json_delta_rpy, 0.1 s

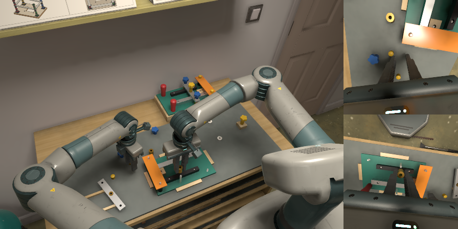R 468 30 113, 0 0 -100, 0 100 0, 20. L 598 192 52, 0 0 -100, -95 -31 0, 31. Base. Camera -33 321 1014, 62 -30 -72, -41 -91 3

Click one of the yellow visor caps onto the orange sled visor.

{"right": {"position": {"x": -6.0, "y": -0.1, "z": -3.0}, "grip": 0.11}, "left": {"position": {"x": 8.4, "y": -1.2, "z": 0.9}}}
